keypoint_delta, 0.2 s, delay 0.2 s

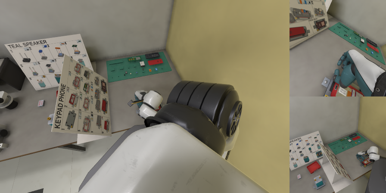R -48 659 331, -20 98 -9, -33 2 95, 5, tips 18 32 107, 18 61 108, 6 43 74, -10 40 66, -21 39 60. Base. Head -50 60. Camera 684, 0 87 50, 100 0 0

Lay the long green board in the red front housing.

R519500529492501494506499549t497483501i497517500m500500500r500500500l500500500 B500500500 E500500
